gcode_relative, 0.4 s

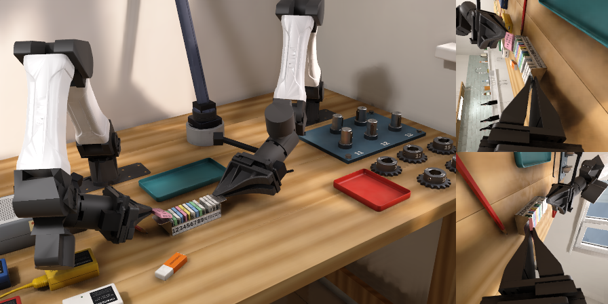R 308 -308 850, 7 91 -40, -13 41 90, 5. L 306 -149 832, 26 -88 -40, -11 39 -92, 6. Camera 1063 -596 1347, -76 48 -44, 54 84 -3

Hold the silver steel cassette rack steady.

T1 G91 G1 X-1.1 Y3.7 Z15.5 A-5.8 B1.0 C-0.9 S0.0
T2 G91 G1 X0.0 Y0.0 Z0.0 A0.0 B0.0 C0.0 S4.4
